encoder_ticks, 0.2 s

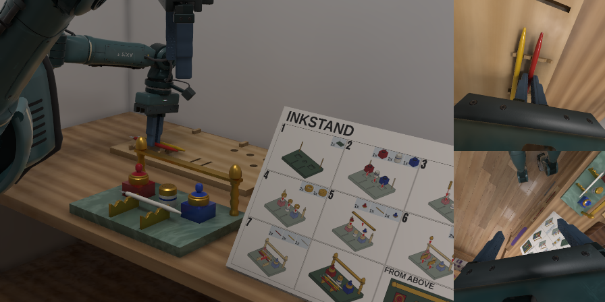R joints 147 33 -105 103 -41 98 -114, 332 -117 401, 0 0 -100, 0 100 0, 110. L joints 57 79 -65 58 -88 88 -72, 361 644 40, -11 -9 -99, -75 -65 14, 8. Torso joints 376. Base. Camera 213 -1132 613, 17 93 -32, 98 -17 3
3719,2426,849,3217,1583,3160,756,110,2695,2948,1309,2702,1042,3052,1226,8,376,0,0,2048

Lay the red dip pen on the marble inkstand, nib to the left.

3719,2426,849,3218,1583,3160,756,110,2734,2964,1328,2722,1023,3107,1236,1,376,0,0,2048
